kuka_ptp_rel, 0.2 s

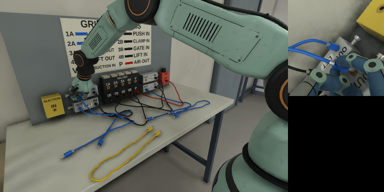R joints -16 51 65 -11 28 16, 718 189 108, 47 7 -88, 87 12 48, 19, tips 0 28 100, 11 3 142, -12 5 143. Torso joints 281. Base. Camera -42 385 413, 72 -58 -37, -63 -78 -1

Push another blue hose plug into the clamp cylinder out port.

PTP_REL {A1 -0.49, A2 0.13, A3 -0.69, A4 -2.36, A5 0.99, A6 4.25}
GRIP(4.1)
